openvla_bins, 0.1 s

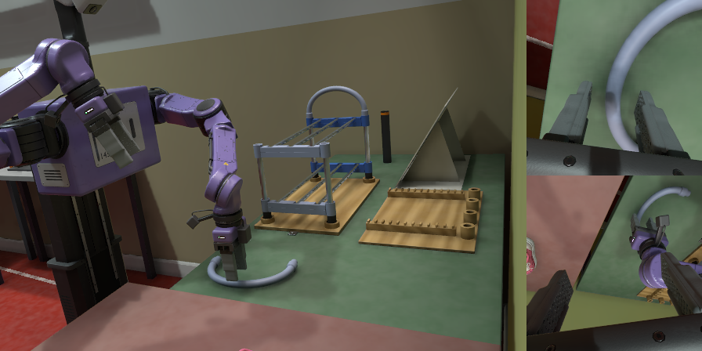R -270 -43 914, 50 82 29, -13 -26 96, 94. L -65 228 1105, 12 95 27, 33 -30 90, 47. Base. Camera 543, -12 -95 -27

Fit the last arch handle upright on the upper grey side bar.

128 128 128 128 128 128 255 129 133 129 128 128 128 126 128 128 128
